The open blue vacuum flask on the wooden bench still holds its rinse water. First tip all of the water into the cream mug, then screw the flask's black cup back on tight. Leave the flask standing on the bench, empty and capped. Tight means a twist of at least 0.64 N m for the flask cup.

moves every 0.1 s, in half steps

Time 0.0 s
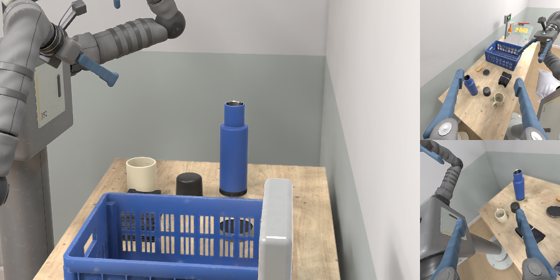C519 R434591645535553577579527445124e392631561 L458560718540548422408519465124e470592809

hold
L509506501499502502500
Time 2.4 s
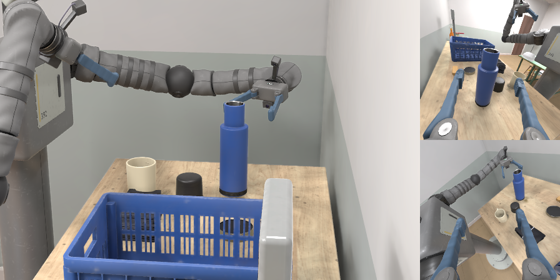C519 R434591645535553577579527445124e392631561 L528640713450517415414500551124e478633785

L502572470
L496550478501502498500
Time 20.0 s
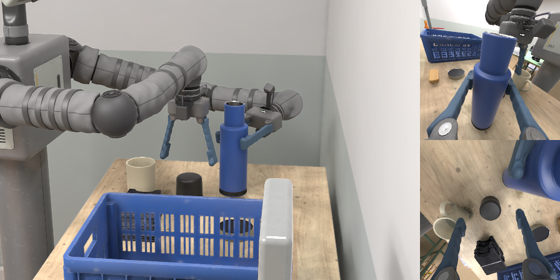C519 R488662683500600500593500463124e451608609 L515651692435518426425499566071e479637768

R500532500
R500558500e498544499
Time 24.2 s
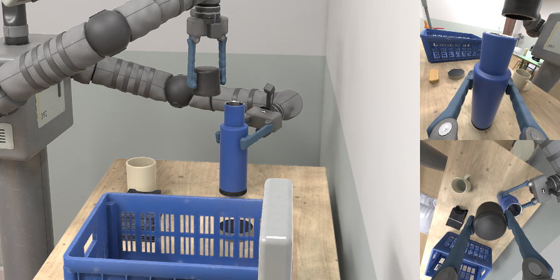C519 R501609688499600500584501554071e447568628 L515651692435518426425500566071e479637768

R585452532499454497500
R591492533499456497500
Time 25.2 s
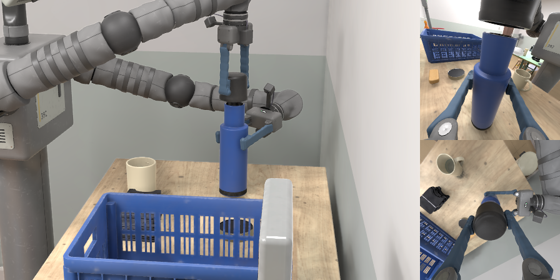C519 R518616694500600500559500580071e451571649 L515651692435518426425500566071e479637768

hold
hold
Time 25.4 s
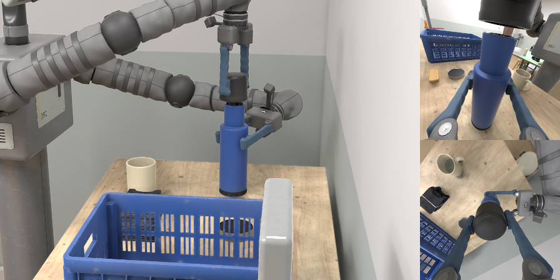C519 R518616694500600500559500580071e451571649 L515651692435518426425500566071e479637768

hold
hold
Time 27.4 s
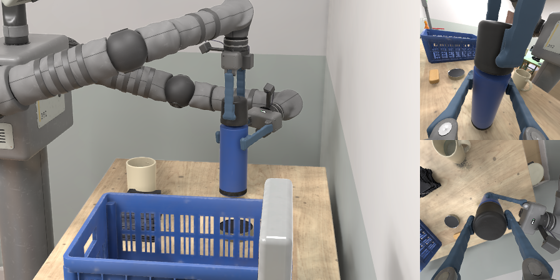C519 R519633695500600500537500593071e454580643 L515651692435518426425500566071e479637768

R500506500500524500500 L501502498500498500500
R500506500500552500500 L501502498500494500500
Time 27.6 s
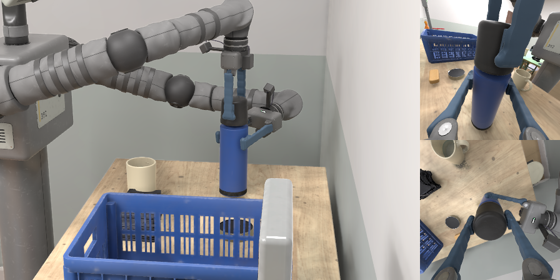C519 R519633695500600500539500592071e454580643 L515651692435517426425500566071e479637768

R501506498500586500500 L501502498500490500500
R501506498500610500500 L502502497500486500500
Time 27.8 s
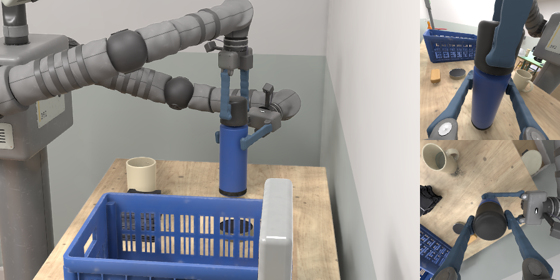C519 R519633694500600500564500577071e455581642 L515651691437517424423500563071e479639770

R502506501500626500500 L504502498500484500500
R502506501500634500500 L504502498500484500500
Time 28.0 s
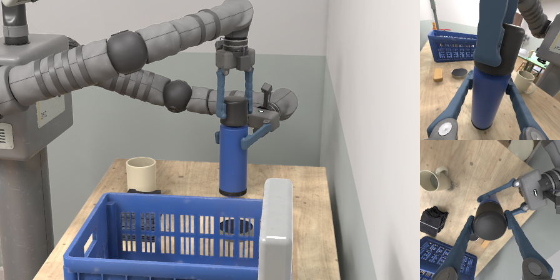C519 R519633694500600500588500548071e455581642 L516651691441517421420500560071e477642773

R503506502501636498500e506522495 L503502499500484500500e478546529
R502506501501636498500 L503502499502484501500
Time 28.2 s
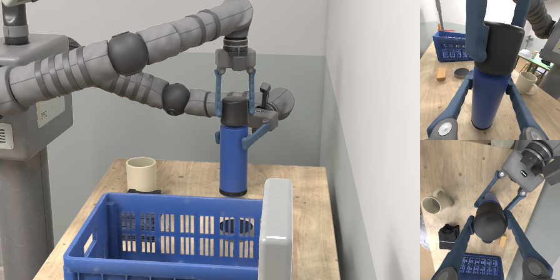C519 R519633694500600499599500511071e455582643 L516651691444517419417500556071e476645775

R502506501503634499500 L503502499502484501500
R502506501503634499500 L500502500502482501500
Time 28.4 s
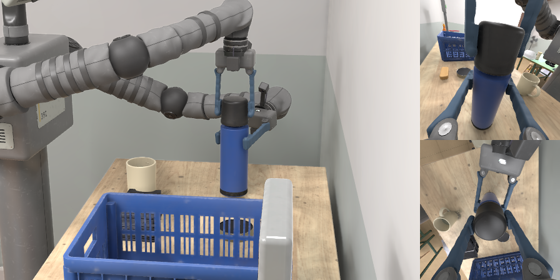C519 R519633694500600500596500472071e455584642 L516651691448518416415500553071e474649777

R502506501501636498500 L500502500502482501500
R502506501500636500500 L500502500500484500500
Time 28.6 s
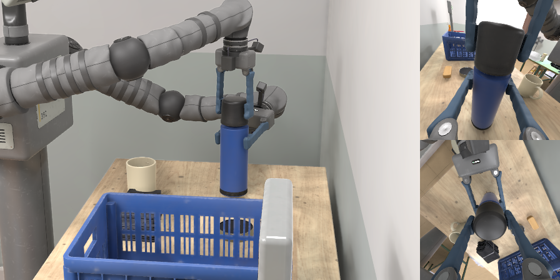C519 R518633694500600500578500437071e456585642 L517651691453518413412500548071e472652780

R503506499500636500500e506524499 L500502500502484501500
R503506499500636500500 L501502498500484500500
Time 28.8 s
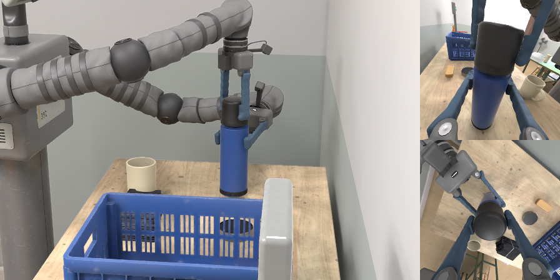C519 R518633694500600500548500412071e456586642 L517651691457518412410500544071e470655781

R503506499500636500500 L500502500500484500500
R503506499500636500500 L500500500500484500500
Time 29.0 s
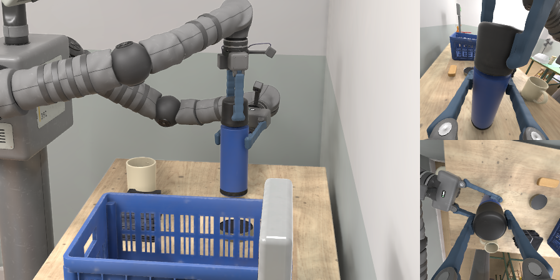C519 R518633694500600500510500401071e457588642 L517651691461518410408500540071e469657783

R503506499500636500500 L500502500500484500500
R503506499500634500500 L500500500500484500500
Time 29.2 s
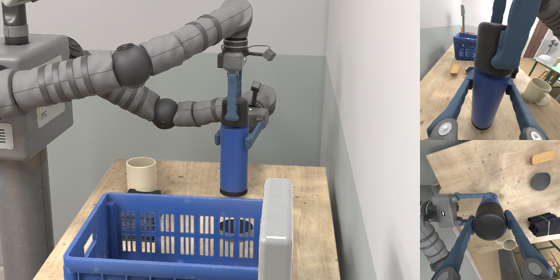C519 R518633695500600500471500404071e457589642 L517651691465518408407500536071e467659784

R503506499500636500500 L500502500500484500500
R503506499500636500500 L499500502500484500500
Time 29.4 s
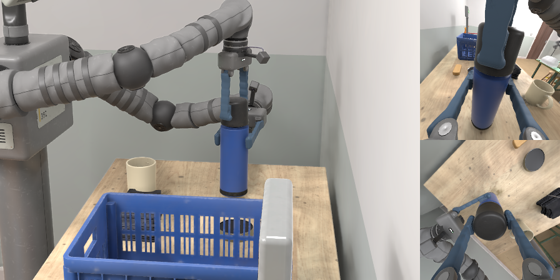C519 R518633695500600500437500422071e457590643 L517651690469518407405500531071e465662785

R503506499500636500500e501508498 L499502502500484500500
R504506498500634500500e501504498 L499500502500484500500
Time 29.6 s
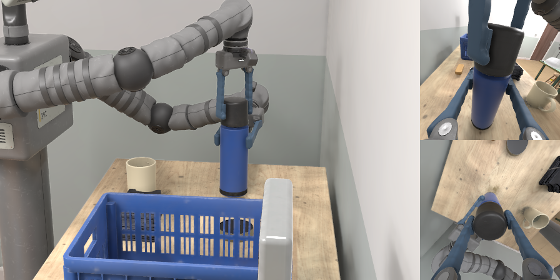C519 R518633695500600500412500452071e457591643 L517651690473518405404500527071e463664786

R504506498500636500500e499500497 L500502500500484500500
R504506498500636500500e501504498 L502500501500484500500
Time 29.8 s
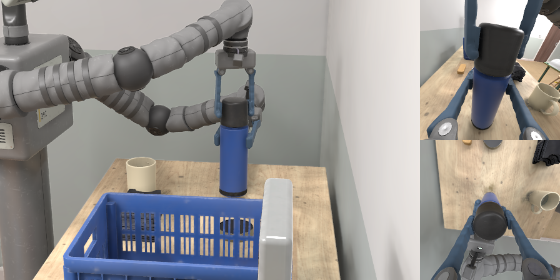C519 R518633695500600500401500490071e457591643 L517651690478518404403500523071e461666787

R504506498500636500500e501504498 L501502503500484500500
R503506499500634500500e501506498 L501500503500484500500
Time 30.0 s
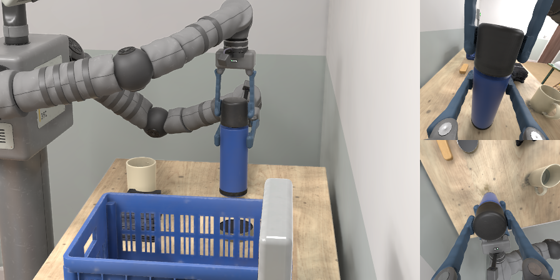C519 R519633695500600500404500529071e457591643 L518651690482518403402500518071e459668788

R501506498500636500500e501504498 L501502503500484500500
R501506498500632500500 L501500503500484500500
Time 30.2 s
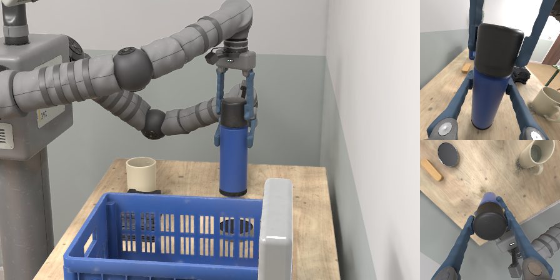C519 R519634695500600500422500563071e457591643 L518651690487518402401500514071e457670788

R501506498500614500500 L501500503500486500500
R501506498500592500500 L501500503500488500500
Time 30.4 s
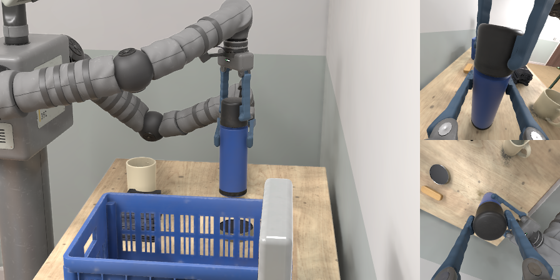C519 R519634695500600500447500585071e458592642 L518651690490518402400500510071e456672789

R503506499500568500500
R503506499500550500500 L502500501500494500500
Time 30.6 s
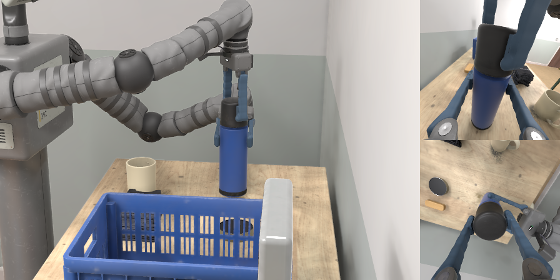C519 R519634695500600500463500593071e458592643 L518651690492518402400500508071e455672789

R503506499500536500500 L502500501500494500500
R503506499500528500500
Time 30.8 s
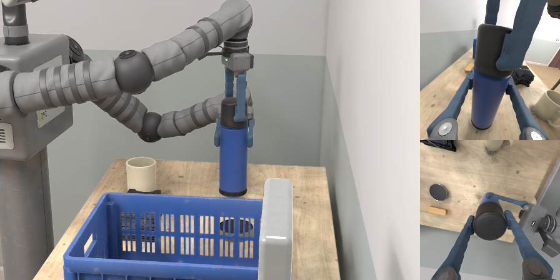C519 R519634695500600500472500596071e458593643 L518651690493518402400500508071e455673789

R501506498500522500500
R501506498500518500500 L501500503500496500500
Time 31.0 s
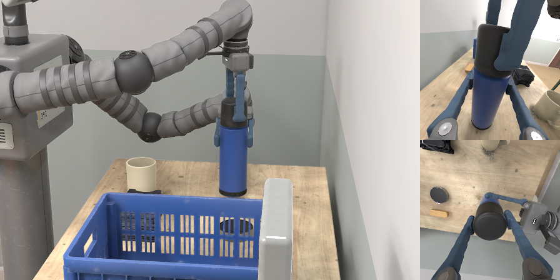C519 R519634695500600500476500597071e458593643 L518651690492517402400500508071e454673789

hold
R503506499
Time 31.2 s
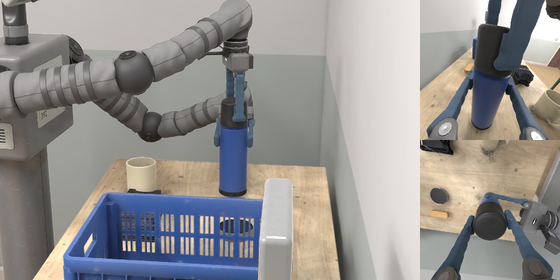C519 R518634695500600500477500597071e458593643 L518651690492518402400500509071e455672789

hold
hold
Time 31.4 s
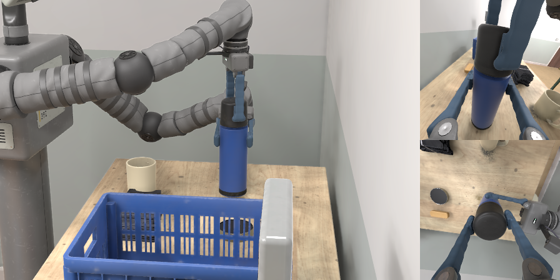C519 R519634695500600500477500597071e458593643 L518651690492517402400500509071e455672789

R500500500500500500500 L500500500502500501500
hold
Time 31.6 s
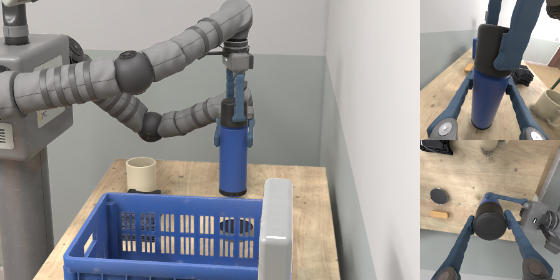C519 R519634694500600500477500597071e458593643 L518651690492518402400500509070e455672789

hold
hold
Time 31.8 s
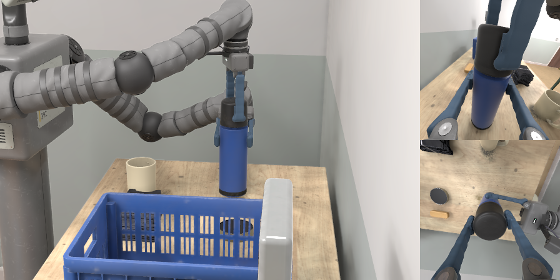C519 R519634695500600500477500597071e458593643 L518651690492518402400500508070e455672789

R500500500
hold
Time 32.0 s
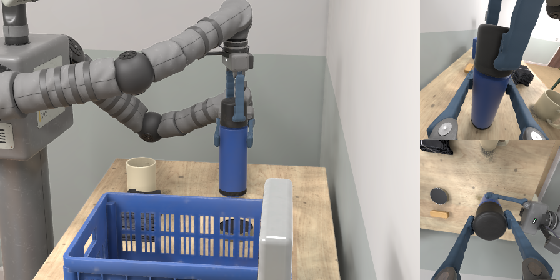C519 R519634694500600500477500597071e458593643 L518651690492518402400500508070e455672790

hold
hold
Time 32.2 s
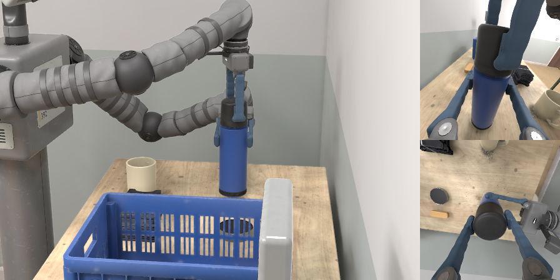C519 R519634694500600500477500597071e458593642 L518651690492518402400500509070e455672789

R500500500500500500537 L500500500502500501537
L500500500500500500500
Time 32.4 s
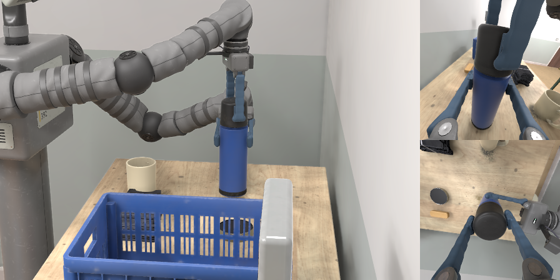C519 R519634694500600500477500597071e458593642 L518651690492518402400500509070e455672789

hold
hold
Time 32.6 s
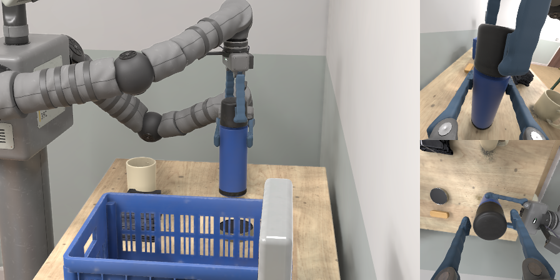C519 R519634694500600500477500597108e458593642 L518651690492518402400500509070e455672790

hold
hold
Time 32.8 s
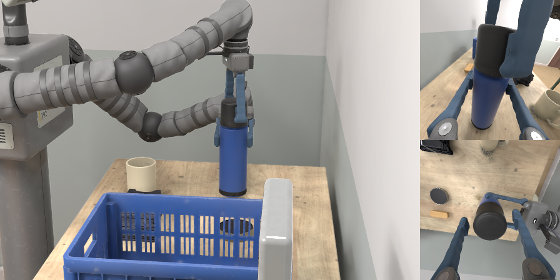C519 R519634694500600500477500597108e458593642 L518651690492518402400500509076e455672790

hold
hold
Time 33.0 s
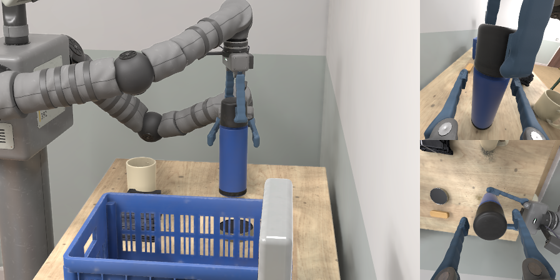C519 R519634694500600500477500597108e458593642 L518651690492518402400500509108e455672790

hold
R500492500500506500500 L502498508500496500500
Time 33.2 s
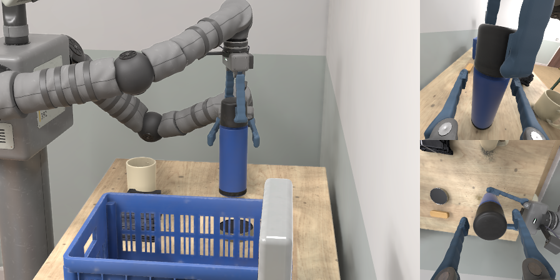C519 R519634694500600500477500597108e458593642 L518651690492518402400500508108e455672790

R502482501500508500500 L503496524500492500500
R502460501500508500500 L505494545
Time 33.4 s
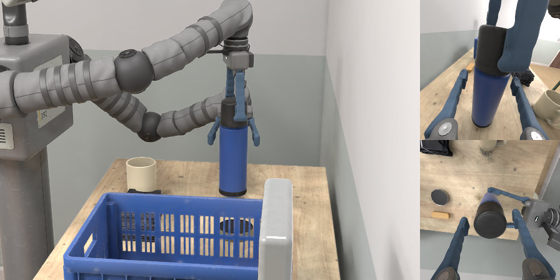C519 R519632694500600500480500598108e458592643 L518651693494518402400500506108e454673791

R502436501 L507490568
R501420498 L508486581
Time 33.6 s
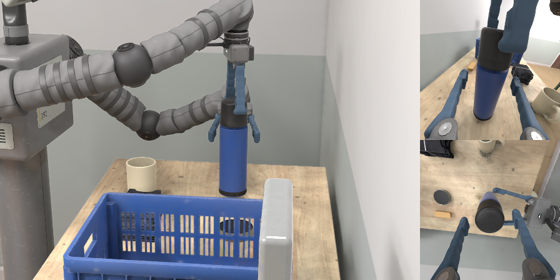C519 R519626695500600501481499598108e457589645 L519650699495518402400500505108e453672794

R501412498 L509484586
R500422500 L508486576
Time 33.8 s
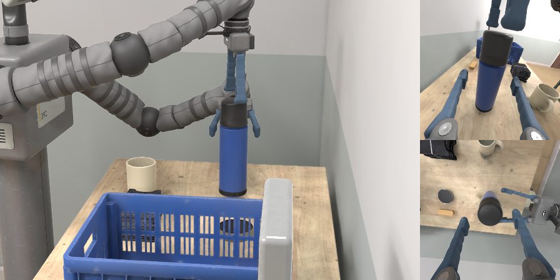C519 R519619694500600501481499598108e456583647 L519648706495518402400500505108e452671799

R500438500 L506488562e494488530
R500460500 L504492539
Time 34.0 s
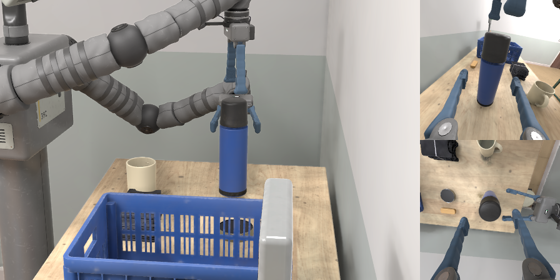C519 R519614694500600501481499598108e454579651 L520648711495518402400500505108e451669802

L501496520
R500492500
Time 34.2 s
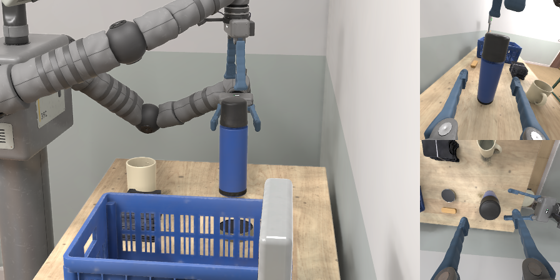C519 R519612694500600501481499598108e453577652 L520647713495518402400500505108e451669803

hold
hold
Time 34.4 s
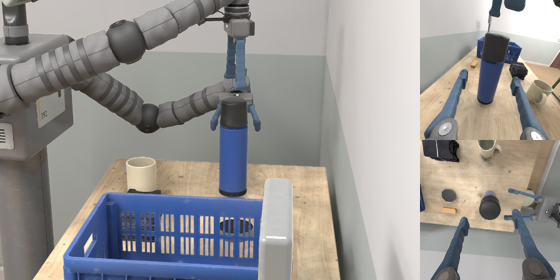C519 R519612695500600500481500598108e453577652 L520647713495518402400500505108e451669803

hold
hold
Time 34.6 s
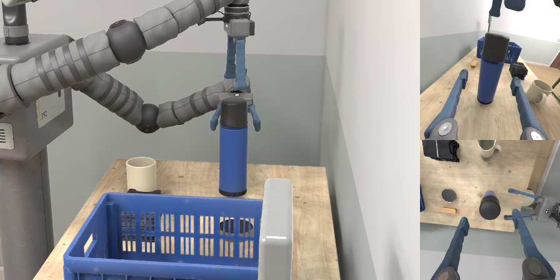C519 R519612695500600500481500598108e453577652 L520647713495518402400500505108e451669803

hold
hold
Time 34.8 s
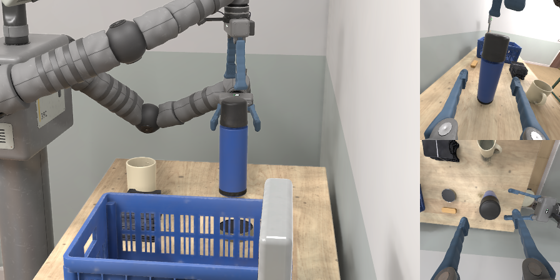C519 R519612695500600500481500598108e453577652 L520647713495518402400500505108e451669803

hold
hold
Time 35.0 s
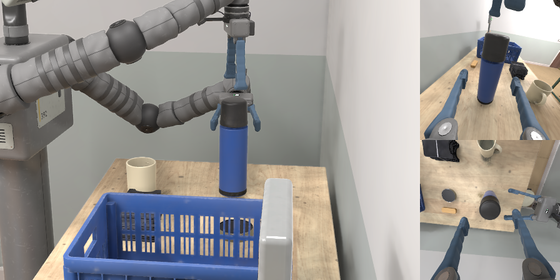C519 R519612695500600500481500598108e453577652 L520647713495518402400500505108e451669803

hold
hold
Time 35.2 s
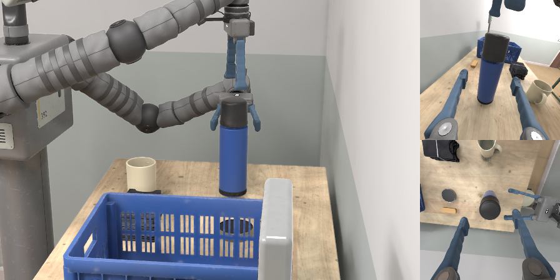C519 R519612695500600500481500598108e453577652 L520647713495518402400500505108e451669803

hold
hold
